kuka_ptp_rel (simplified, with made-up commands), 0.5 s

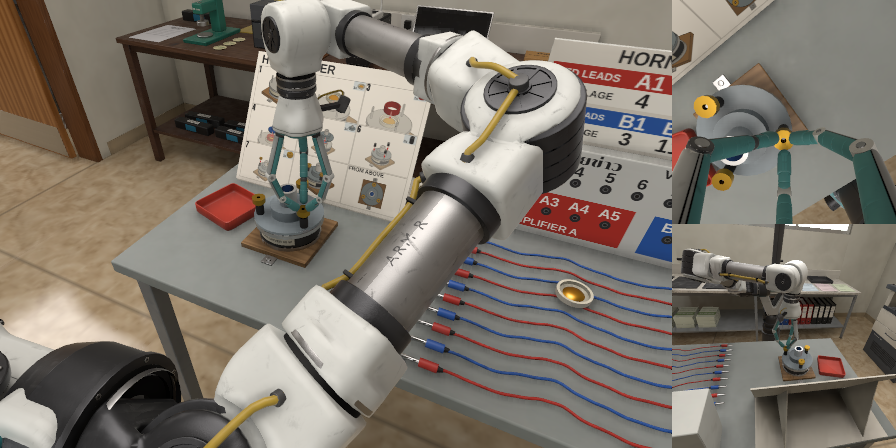R joints 138 31 -108 88 -63 91 36, 590 -71 936, 0 0 -100, -96 -29 0, 13, tips 0 -13 200, 11 7 200, -11 7 200. Torso joints 154. Base. Camera 0 -333 1385, 75 25 -61, 32 -95 0

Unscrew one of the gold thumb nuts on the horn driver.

PTP_REL {A1 5.30, A2 -1.42, A3 -7.73, A4 0.64, A5 4.81, A6 -4.47, A7 57.32}
